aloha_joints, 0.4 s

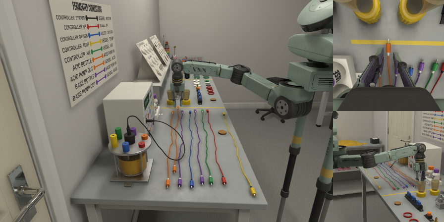R joints 68 101 -84 72 90 -99 93, 747 -355 44, 1 -15 -99, -100 -2 0, 24. Torso joints 589. Base. Camera 692 969 528, 9 -92 -37, -100 -8 -4
[1.193, 1.759, -1.474, 1.260, 1.571, -1.726, 1.620, 0.20, 0.589, 0.000, 0.000, 0.000]

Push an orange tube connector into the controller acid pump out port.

[1.198, 1.726, -1.486, 1.281, 1.546, -1.703, 1.632, 0.20, 0.589, 0.000, 0.000, 0.000]
